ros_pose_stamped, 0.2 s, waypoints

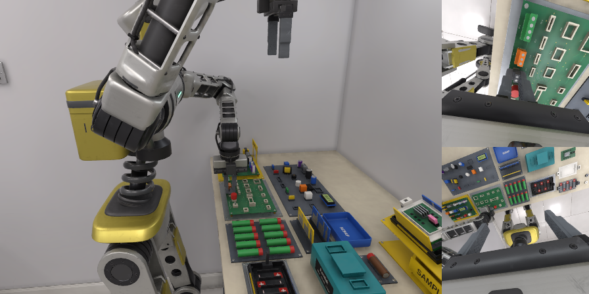R 339 -37 497, 0 0 -100, 0 -100 0, 110. L 241 181 35, 0 1 -100, 100 5 0, 13. Base. Camera 197 -693 523, 2 94 -35, 100 -3 -3
right_pose: {position: {x: 0.3393, y: -0.0366, z: 0.4968}, orientation: {x: -1.000, y: 0.001, z: 0.000, w: 0.001}}
right_gripper: {position: 0.1100}
left_pose: {position: {x: 0.2411, y: 0.1808, z: 0.0354}, orientation: {x: -0.689, y: -0.725, z: -0.002, w: 0.003}}
left_gripper: {position: 0.0132}
base: {forward: 0.0000, left: 0.0000, turn_left: 0.000}

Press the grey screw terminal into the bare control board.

right_pose: {position: {x: 0.3391, y: -0.0366, z: 0.4969}, orientation: {x: -1.000, y: 0.001, z: 0.000, w: 0.001}}
left_pose: {position: {x: 0.2407, y: 0.1812, z: 0.0252}, orientation: {x: -0.689, y: -0.725, z: -0.001, w: 0.002}}
left_gripper: {position: 0.0003}
base: {forward: 0.0001, left: -0.0002, turn_left: 0.000}
